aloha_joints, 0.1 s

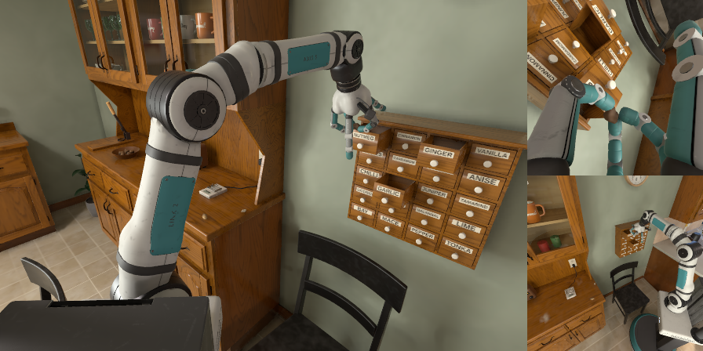R joints 51 12 72 4 67 -97, 466 -486 483, 35 -35 -87, 70 71 0, 13, tips 0 -15 132, 99 -32 140, 7 11 132, -9 12 132, -102 -33 138. Torso joints 727. Camera -329 -195 709, 91 -3 -42, -3 -100 0
[0.897, 0.210, 1.257, 0.062, 1.162, -1.700, 0.08, 0.000, -0.015, 0.132, 0.099, -0.032, 0.140, 0.007, 0.011, 0.132, -0.009, 0.012, 0.132, -0.102, -0.033, 0.138, 0.727]

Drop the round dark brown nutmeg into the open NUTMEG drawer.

[0.891, 0.354, 1.059, 0.058, 1.212, -1.690, 0.06, 0.000, -0.013, 0.130, 0.100, -0.032, 0.139, 0.007, 0.011, 0.131, -0.008, 0.010, 0.131, -0.105, -0.034, 0.136, 0.727]
